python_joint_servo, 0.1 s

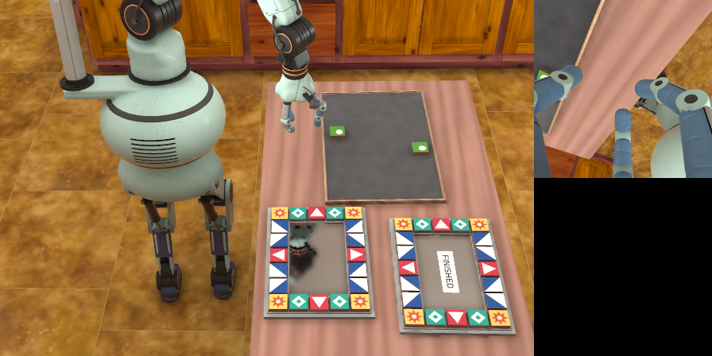R joints 119 30 122 13 33 139, -223 -363 918, 0 0 -100, -1 100 0, 50, tips 0 -53 147, 19 11 147, -20 11 147. Torso joints 277. Base. Camera -1670 -380 2104, 72 5 -69, 3 -100 -4
arm.servo_j([2.080, 0.517, 2.133, 0.226, 0.569, 2.430])
arm.gripper.move(0.050)
arm.move_thumb(0.000, -0.053, 0.147)
arm.move_index(0.019, 0.011, 0.147)
arm.move_middle(-0.020, 0.011, 0.147)
torso.move(0.277)
base.move(0.000, 0.000, 0.000)

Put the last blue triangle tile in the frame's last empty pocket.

finish()
